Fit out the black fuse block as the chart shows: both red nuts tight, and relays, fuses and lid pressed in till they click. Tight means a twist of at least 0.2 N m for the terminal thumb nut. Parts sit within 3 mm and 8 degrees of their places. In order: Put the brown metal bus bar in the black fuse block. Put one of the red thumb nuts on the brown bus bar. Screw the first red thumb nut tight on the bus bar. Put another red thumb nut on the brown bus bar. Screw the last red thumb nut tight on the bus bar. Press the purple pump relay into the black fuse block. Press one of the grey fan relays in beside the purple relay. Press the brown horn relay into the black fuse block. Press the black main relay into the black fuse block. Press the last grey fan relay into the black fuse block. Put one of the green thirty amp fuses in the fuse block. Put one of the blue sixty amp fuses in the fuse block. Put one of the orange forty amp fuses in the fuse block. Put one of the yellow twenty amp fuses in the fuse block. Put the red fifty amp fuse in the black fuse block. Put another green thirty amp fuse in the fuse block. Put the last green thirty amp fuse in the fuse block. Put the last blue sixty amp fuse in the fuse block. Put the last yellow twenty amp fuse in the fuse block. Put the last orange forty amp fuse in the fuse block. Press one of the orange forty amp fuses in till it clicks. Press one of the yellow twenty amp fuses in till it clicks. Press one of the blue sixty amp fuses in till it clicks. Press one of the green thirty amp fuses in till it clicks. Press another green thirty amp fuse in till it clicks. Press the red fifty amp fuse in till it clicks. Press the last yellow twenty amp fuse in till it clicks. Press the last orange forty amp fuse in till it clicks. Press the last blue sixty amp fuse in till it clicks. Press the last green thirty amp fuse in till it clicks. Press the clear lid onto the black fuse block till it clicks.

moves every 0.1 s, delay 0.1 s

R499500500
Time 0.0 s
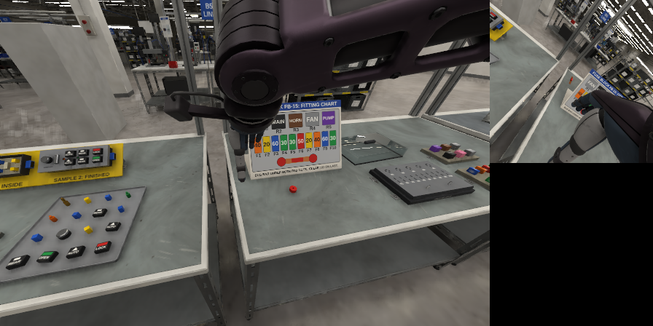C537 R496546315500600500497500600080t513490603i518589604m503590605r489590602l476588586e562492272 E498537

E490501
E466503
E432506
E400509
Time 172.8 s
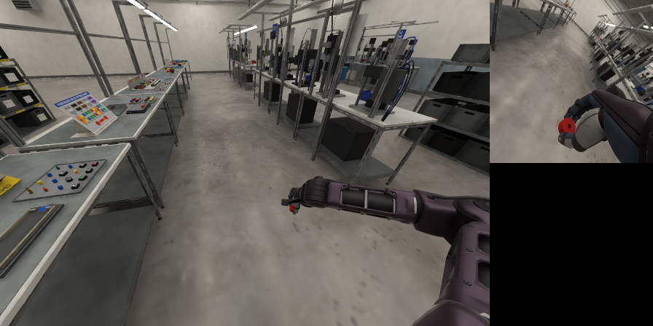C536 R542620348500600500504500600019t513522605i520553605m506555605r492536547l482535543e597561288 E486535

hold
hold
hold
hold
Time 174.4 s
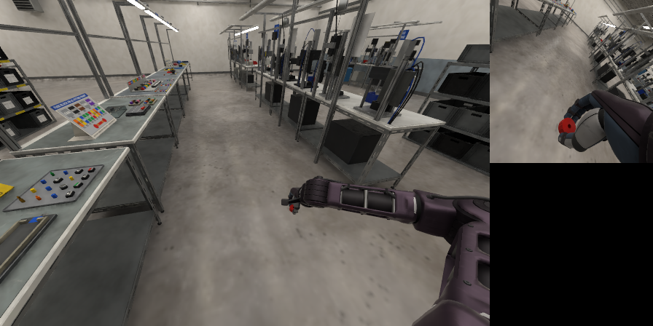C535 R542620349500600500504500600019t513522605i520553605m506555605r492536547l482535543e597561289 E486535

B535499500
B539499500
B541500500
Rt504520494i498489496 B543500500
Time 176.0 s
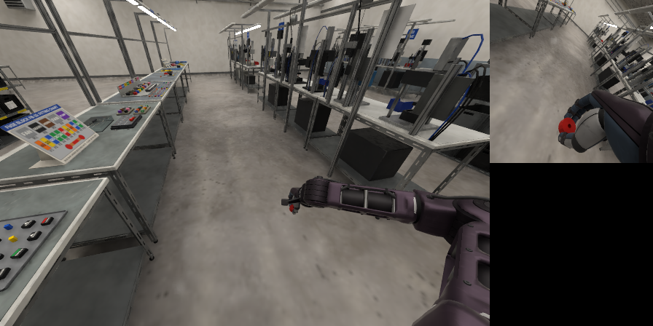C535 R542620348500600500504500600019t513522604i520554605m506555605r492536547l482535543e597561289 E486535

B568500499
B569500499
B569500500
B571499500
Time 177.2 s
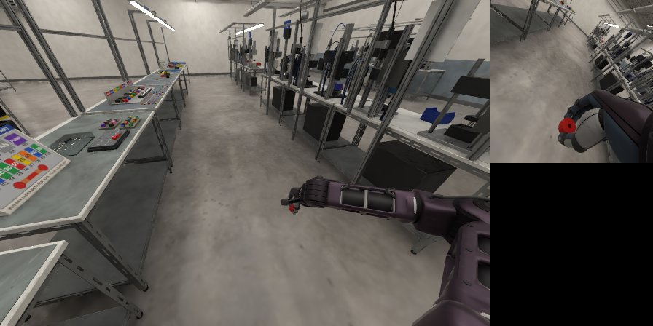C535 R542620349500600500504500600019t513522604i520554605m506555605r492536547l482535543e597561289 E486535

B570500500
B571500500
B569499499
Rt501519494m499492497 B569499499
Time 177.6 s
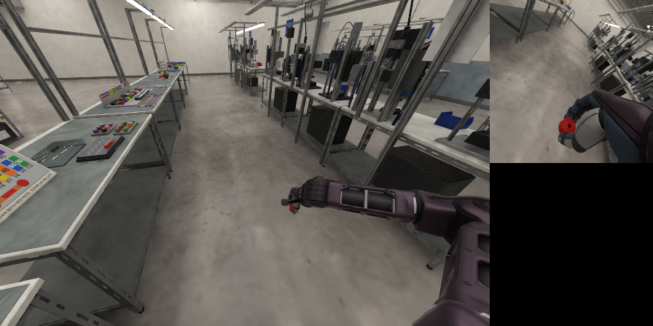C535 R542620348500600500504500600019t513522604i520554605m506555605r492536547l482535543e597561289 E486535

B568500499
B567500500
B565499500
B562499499
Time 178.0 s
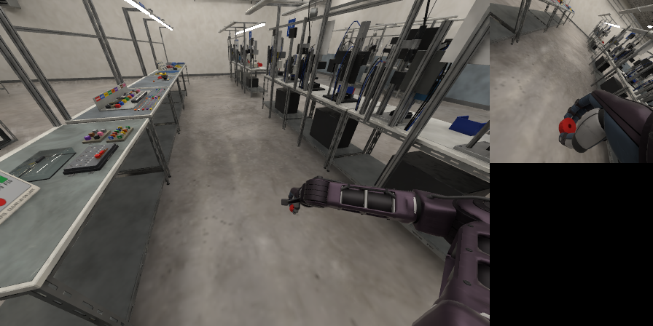C536 R542620348500600500504500600019t512522604i520553605m505555605r492536547l482535543e598561288 E486535

Rt502513497i499492497m500495498 B562500499
B560500500
Rt503513497 B559500500
Rt503514497i499492498 B557500499
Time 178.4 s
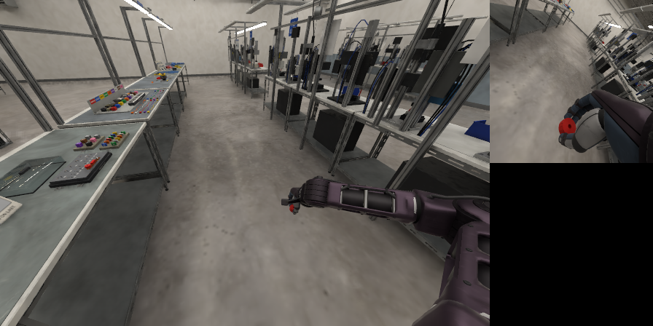C535 R542620348500600500504500600020t512521605i520553605m505554605r492536547l482535543e597561289 E486535

B554500499
B552499500
B550499500
B548500499
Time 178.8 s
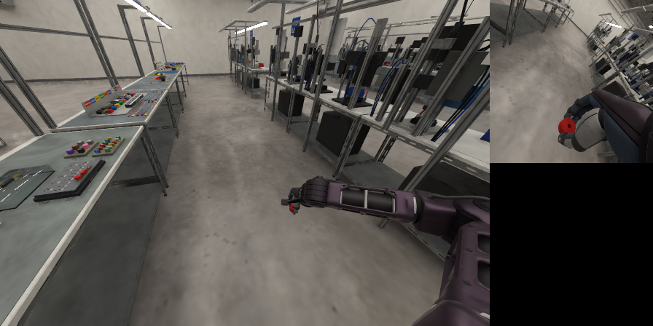C535 R542620348500600500504500600020t513521605i520554605m505554605r492536547l482535543e597561289 E486535

B544500499
B542500500
B540500500
B537500500
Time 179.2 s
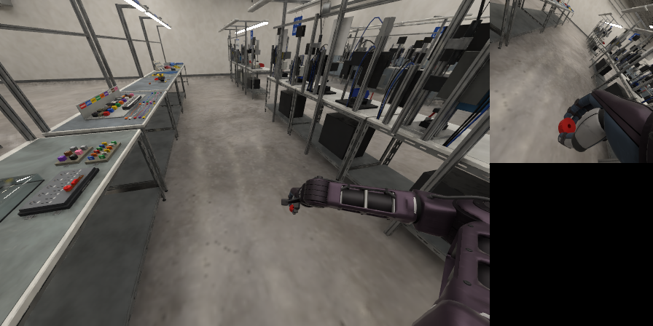C536 R542620348500600500504500600020t513521605i520554605m505554605r492536547l482535543e597561289 E486535

B534500500
B531500500
B528499499
B525499499
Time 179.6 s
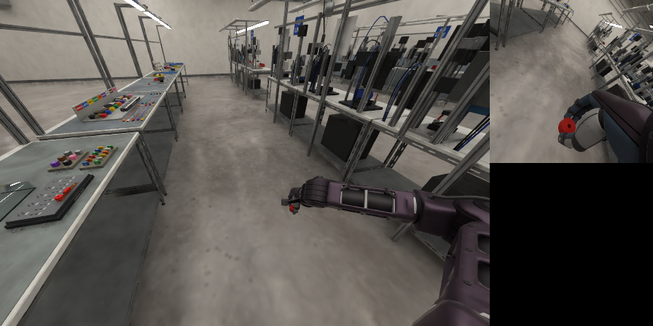C536 R542620348500600500504500600020t513521605i520554605m505554605r492536547l482535543e598561288 E486535

B523500500
B520500500
B516500500
B512500500
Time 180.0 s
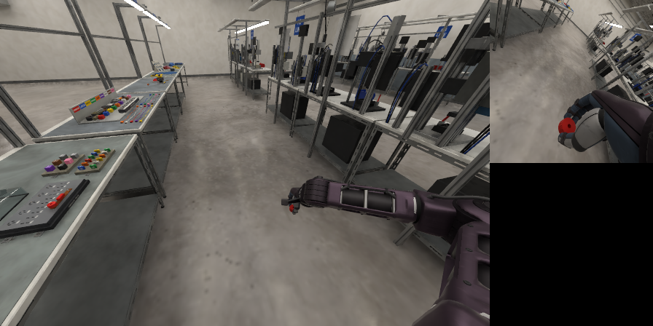C536 R542620348500600500504500600020t513521605i520554605m505554605r492536547l482535543e597561288 E486535

B509500500
B507500500
Rt501514496
B502500502
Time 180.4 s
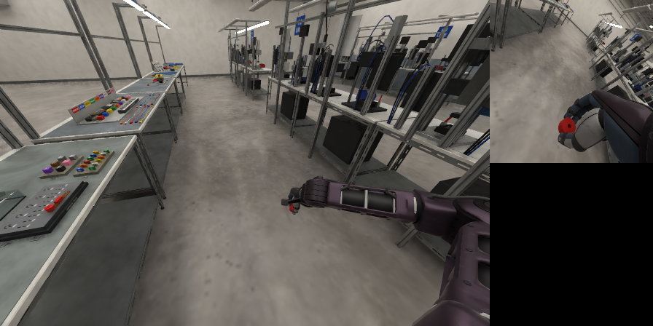C536 R542620348500600500504500600020t513521605i520554605m505554605r492536547l482535543e597561288 E486535

B504500507
B508500514
B512500522
B516500529
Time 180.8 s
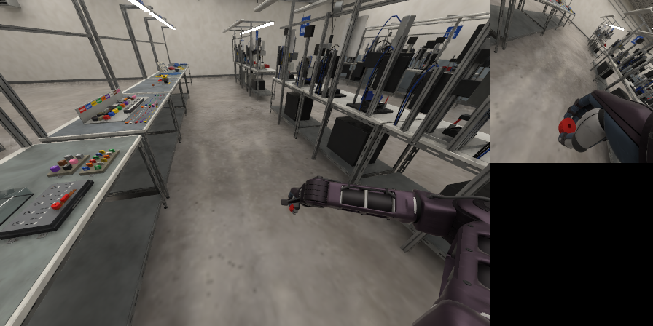C535 R542620349500600500504500600020t512522605i520554605m505555605r492536547l482535543e597561289 E486535

B520500536
B523501543
B527501548
B530501555
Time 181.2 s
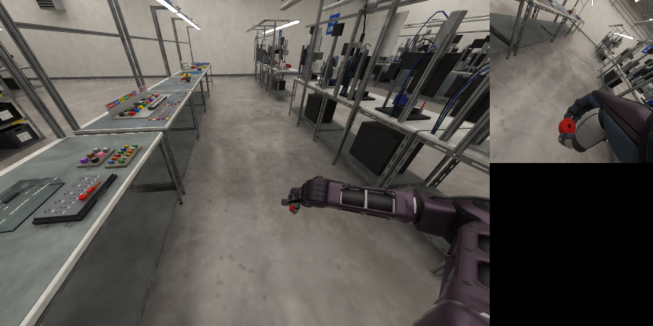C535 R542620349500600500504500600020t512522605i520554605m505555605r492536547l482535543e597561289 E486535

B533501559
B536502565
B538502569
B539502572
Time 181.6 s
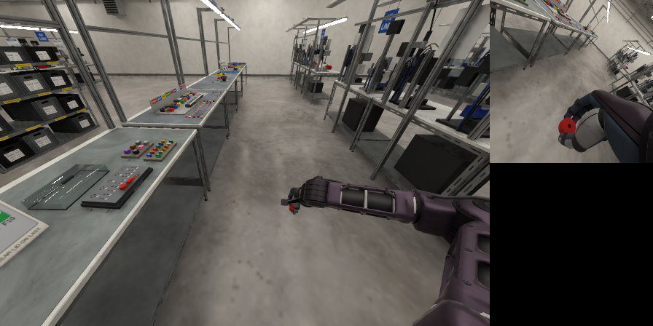C535 R542620348500600500504500600020t512522605i520554605m505555605r492536547l482535543e597561289 E486535

B541503575
B543503578
B544503580
B545503583
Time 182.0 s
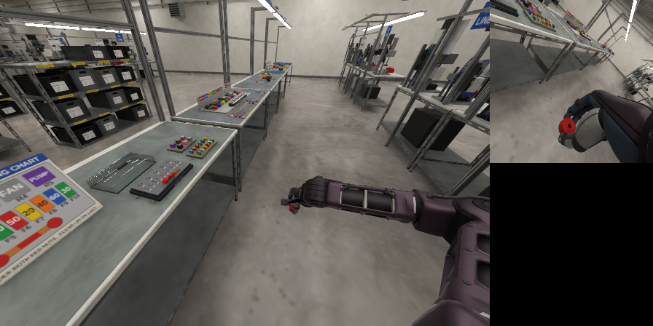C535 R542620348500600500504500600020t512522605i520554605m505555605r492536547l482535543e597561289 E486535

B546503583
B545503582
B544503581
B543503579
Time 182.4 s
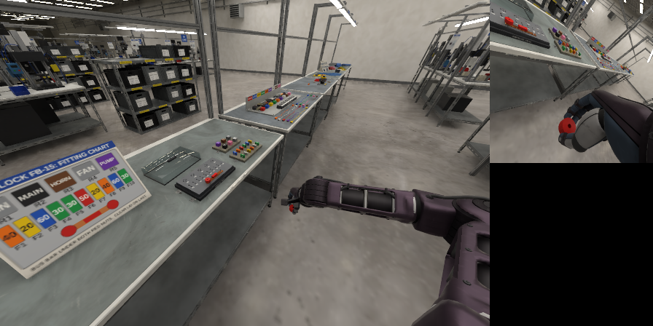C536 R542620348500600500504500600020t512522605i520554605m505555605r492536547l482535543e597561288 E486535

B543502577
B542502576
B540502573
B538502569
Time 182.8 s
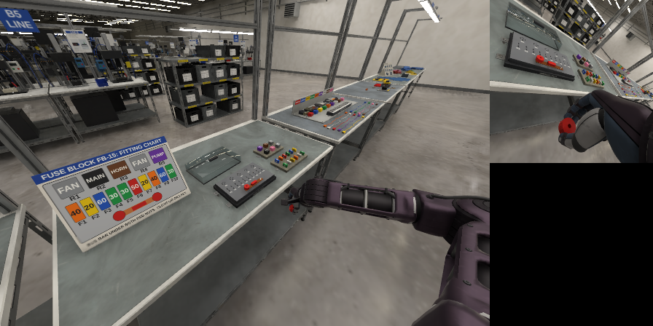C536 R542620348500600500504500600020t512522605i520554605m505555605r492536547l482535543e597561288 E486535

B535502564
B532502560
B529501554
B527501549
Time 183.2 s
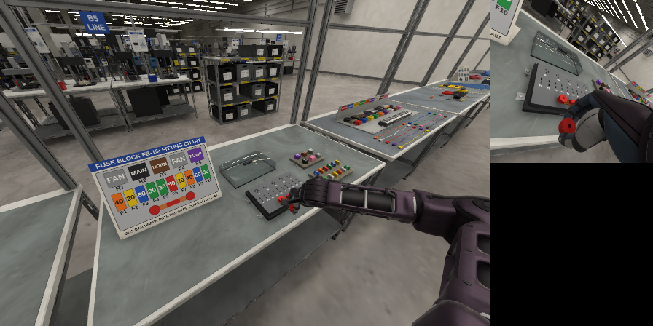C536 R542620348500600500504500600020t512522605i520554605m505555605r492536547l482535543e597561288 E486535

B524500542
B520500535
B516500529
B512500522
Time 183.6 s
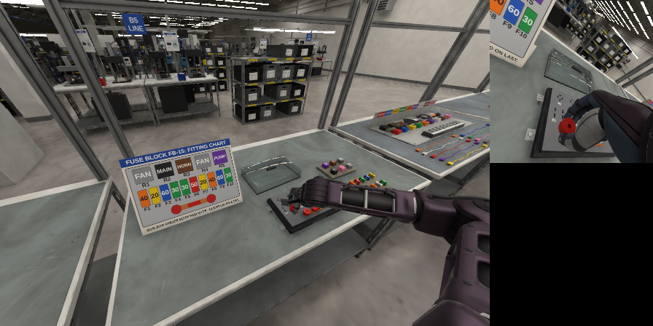C536 R542620348500600500504500600020t512522605i520554605m505555605r492536547l482535543e597561288 E486535

B508500515
B504500507
hold
hold
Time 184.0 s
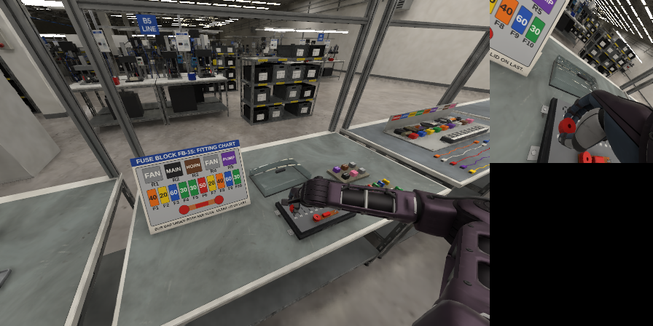C536 R542620348500600500504500600020t512522605i520554605m505555605r492536547l482535543e598561288 E486535

R507500500500495500500t503514497i498491497m501496499
R515501503500489500500
R523502505499485500500
R526502505499482500500
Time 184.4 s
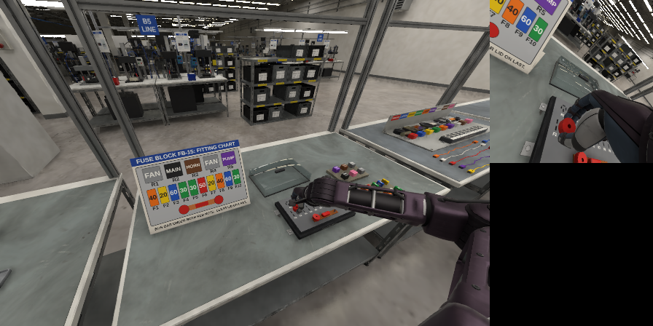C536 R548621350500600499490501599020t513521605i520554605m506555605r492536547l482535543e601560283 E486535

R527502505500481500500t502516495i499490497m500495498
R528502505500481500500t502518495i499489497m499494498
R528502506499482500500t502520494i498488496m499493497
R528503506499481500500
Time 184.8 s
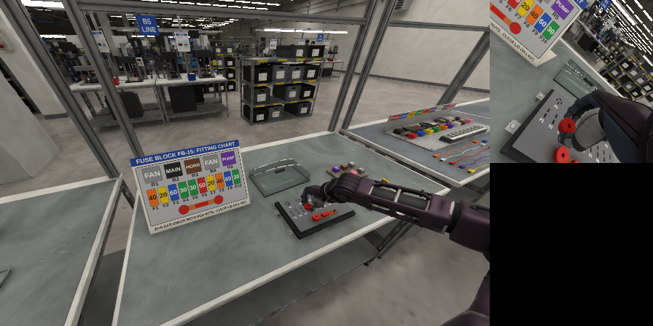C535 R560622352500600498463502593020t513522605i520554605m505555605r492536547l482535543e604560277 E486535

R528503506500481500500
R528502506500481500500
R528502505500481500500
R527502505500480499500
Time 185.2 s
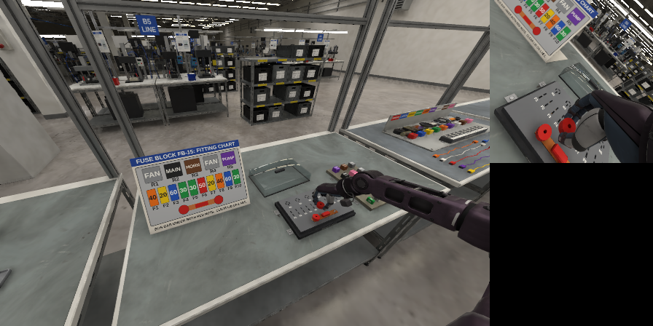C535 R573623355500600498439502579019t513522605i519554605m505555605r492536547l482535543e604560277 E486535

R527502506499480499500
R527502506499480500500
R527504506500481500500
R525507505500482500500
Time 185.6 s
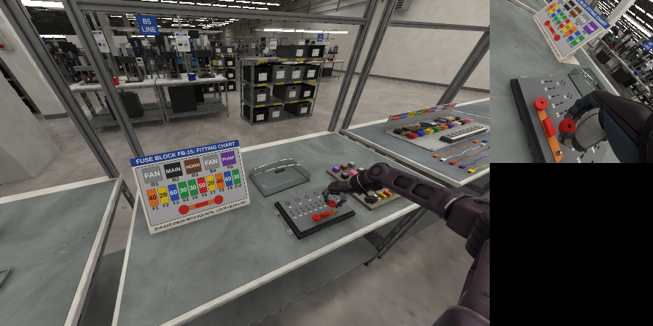C536 R585625358501600497419503559019t513522605i519554605m505555605r492536547l482535543e600562284 E486535

R517514503500487500500
R508520501500493499500
R503515500
R501505499
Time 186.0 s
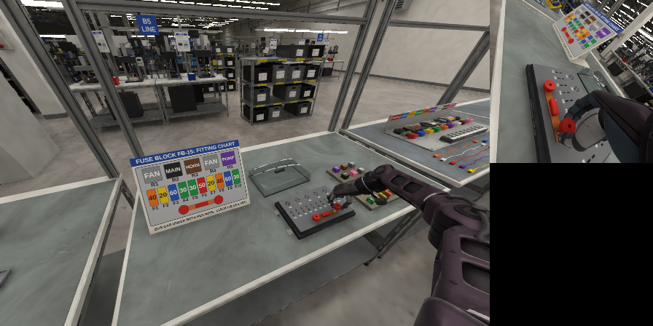C536 R591631359501600497412503548019t513522605i519554605m505555605r492536547l482535543e595567290 E486535

hold
hold
R498499500500500500500
R498500501
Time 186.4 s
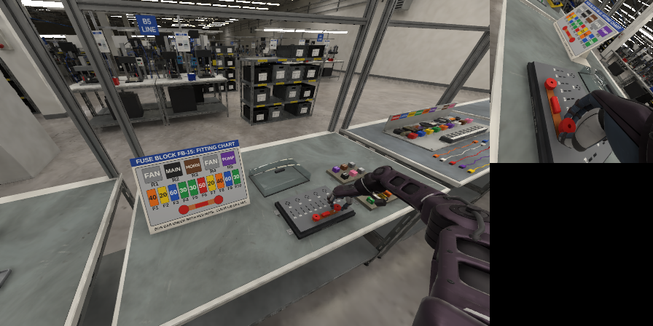C535 R591631359501600497412503548019t513522605i519554605m505555605r492536547l482535543e595567291 E486535

R498503501
R499505500
R499505499
R499504499
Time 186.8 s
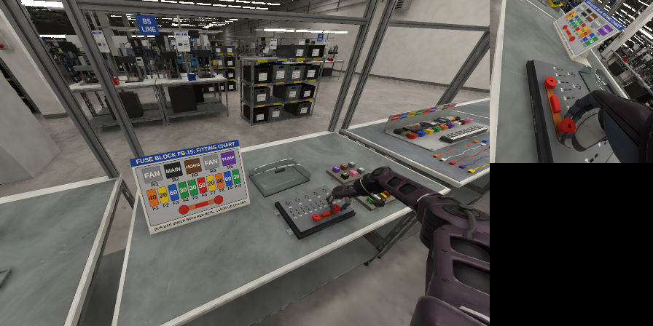C536 R591634359501600497412503548019t513522605i519554605m505555605r492536547l482535543e594569292 E486535

R499504499
R499503499
hold
Rt501519494i499488496
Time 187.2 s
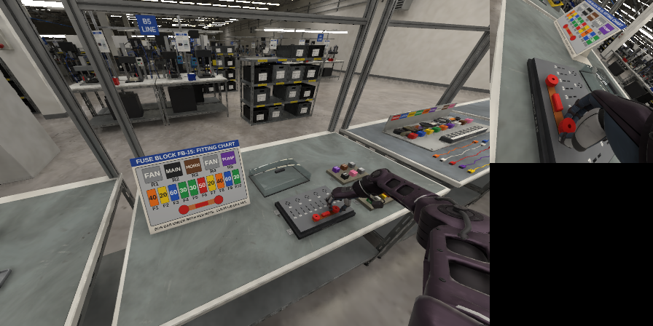C535 R591635359501600497412503548019t513522605i519554605m505555604r492536547l482535543e593570292 E486535

hold
hold
Rt500510498i499494498m500497499
Rt501500500i499500500m500499500
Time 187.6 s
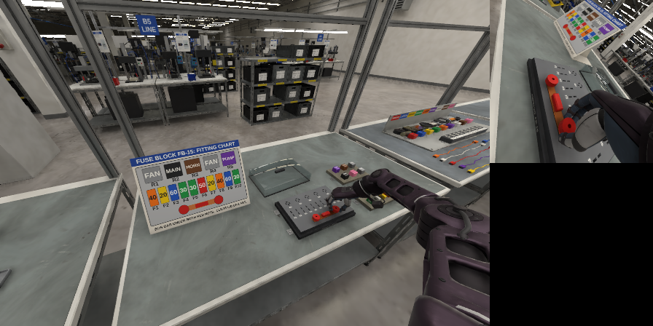C535 R591635359501600497412503548020t512522605i520554605m505555605r492536547l482535543e593570292 E486535

Rt500498500i499502500m500502500
Rt500496500i499504500m500504500
Rt500491500i500511500m500511500r500500501l500500501
Rt500491499i500513499m500512500r500499505l501498502
Rt500494500i500509500m500508501r500499504l500498504
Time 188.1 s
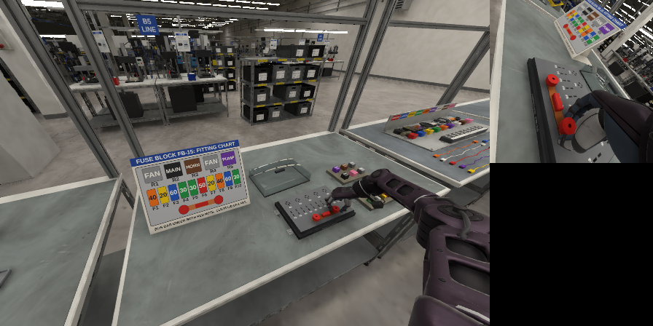C536 R591635359501600497412503548033t512515605i520561605m505562605r492536547l482535543e593570292 E486535

Ri500503500m500502500l500499503
Rr500498503l500500502
Rr500498503l500501503
R496500499501500501500
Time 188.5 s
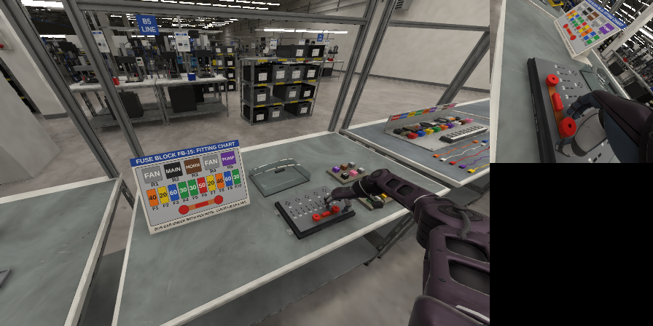C536 R591635359501600497412503548043t512511605i520567605m505567605r492533553l482533547e593570292 E486535

R492500500503500501500r500500502l500500502e502496499
R488500499503500501500r500501502l500499502e505496495
R485499495e508497491
R484499496e505496494
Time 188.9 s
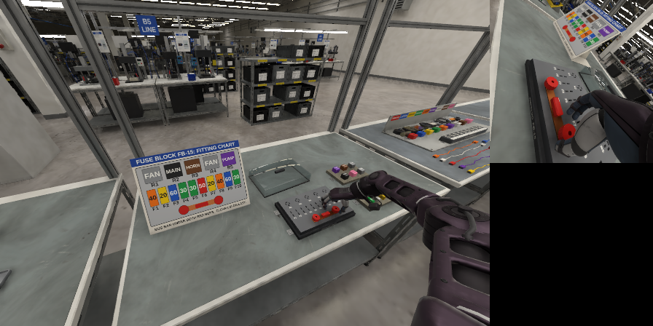C536 R586635359500600500412500548045t512509605i520567605m505566605r492533555l482533550e595568290 E486535

R482499503t501504499e498499503
R485499511
R490500518t499508499
R500500519t496509499
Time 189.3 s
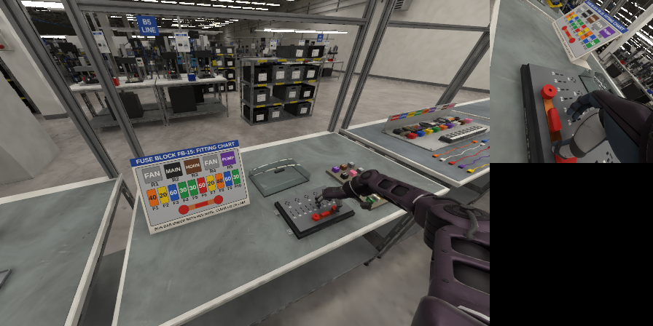C535 R581635363500600499412500548046t521508604i520567605m505566605r492534555l482533550e593569294 E486535

R509500515
R516501507t489502500
R519501495t490497500
R516501486t492493501
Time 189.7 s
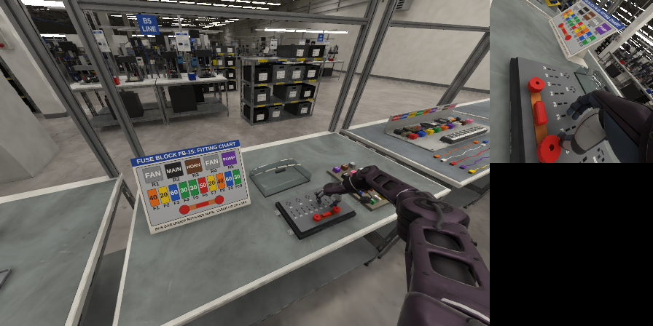C536 R586635366500600500412500548032t511522603i520567605m505566605r492534555l482533550e588571297 E486535

R509500479t497490501
R499499479t501489501
R489499483t506492501
R483499491t509496501
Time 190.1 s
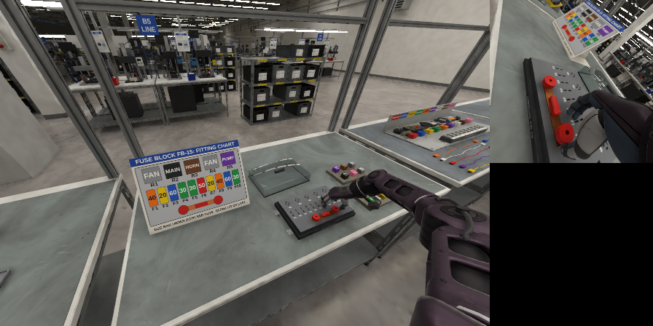C535 R586635359500600500412500548046t505508603i520567605m505566605r492534555l482533550e595568290 E486535

R481499502t508501501
R485499511t506504501
R491500518t503508501
R500500519t499511501
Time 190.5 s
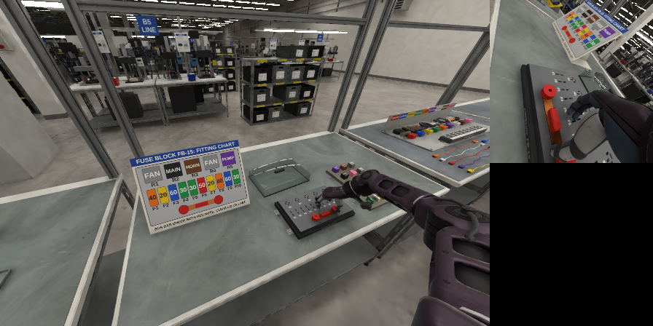C535 R581635363500600500412500548050t521504604i520567605m505566605r492534555l482533550e593569293 E486535

R509500515t494511500
R516501507t490507500
R519502497t489499500
R517502487t487494500
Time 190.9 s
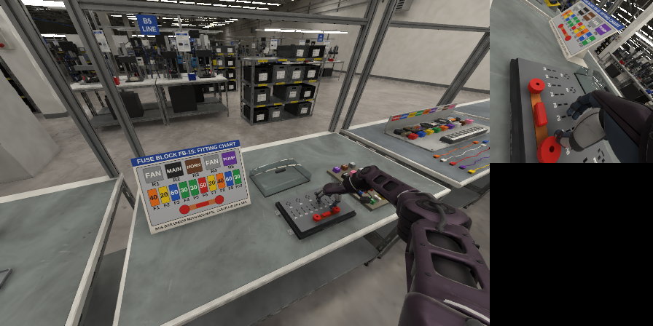C536 R586635366499600500412499548029t518525603i520567605m505566605r492534555l482533550e589572297 E486535

R511501479t489488501
R503501477t495482502e521490479
R493500480t503479503
R485500488t510484502
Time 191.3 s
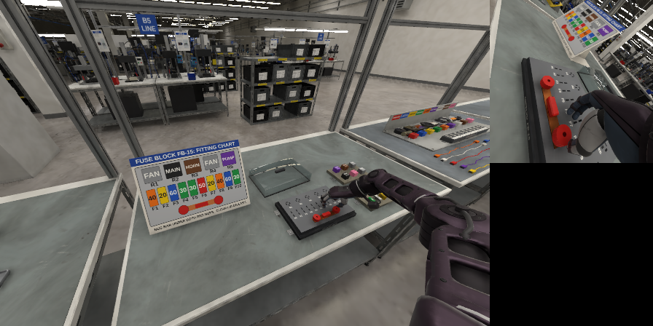C536 R586635359500600500412500548044t498510603i520567605m505566605r492534555l482533550e595568289 E486535

R481499500t514493502
R484499511t513501501
R491500518t509506501
R499500518t504512500
